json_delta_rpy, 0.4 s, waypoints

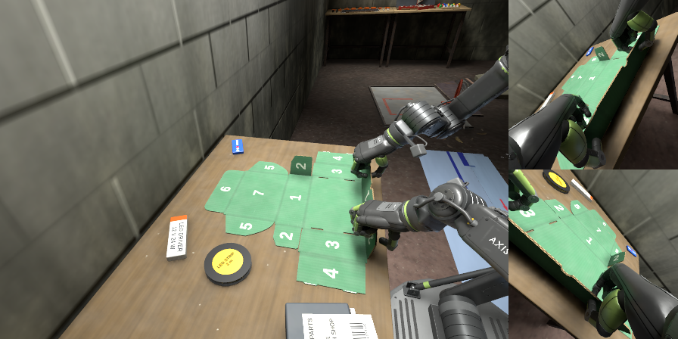R 397 -79 844, -1 -12 -99, 99 10 -2, 0, tips 17 33 108, 20 47 105, 6 45 63, -10 42 56, -22 42 51. L 387 149 841, 12 -6 -99, -86 48 -13, 26, tips 16 -18 106, 16 -75 108, 6 -44 75, -10 -40 66, -21 -39 59. Base. Camera 471 654 1356, 28 -78 -56, -95 -30 -6

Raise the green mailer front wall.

{"right": {"position": {"x": 5.2, "y": 0.8, "z": -4.8}, "rotation": {"roll": -0.8, "pitch": 8.9, "yaw": 0.3}, "thumb": {"thumb_x": 3.2, "thumb_y": 20.4, "thumb_z": -15.6}, "index": {"index_x": 5.4, "index_y": -20.0, "index_z": -16.9}, "middle": {"middle_x": 0.0, "middle_y": 0.0, "middle_z": -0.1}, "ring": {"ring_x": 0.5, "ring_y": -1.2, "ring_z": 0.8}, "little": {"little_x": 0.4, "little_y": 0.0, "little_z": 0.0}}, "left": {"position": {"x": 48.3, "y": -1.1, "z": 0.6}, "rotation": {"roll": -0.1, "pitch": 0.2, "yaw": -6.0}, "grip": 0.28, "thumb": {"thumb_x": -0.1, "thumb_y": 0.3, "thumb_z": 0.0}, "index": {"index_x": -0.4, "index_y": 0.2, "index_z": -0.1}, "middle": {"middle_x": 0.0, "middle_y": 0.0, "middle_z": -1.0}, "ring": {"ring_x": 0.6, "ring_y": 0.0, "ring_z": -1.4}, "little": {"little_x": 0.6, "little_y": 0.0, "little_z": -1.0}}, "base": {"forward": 0.0, "left": -0.1, "turn_left": 0.0}}
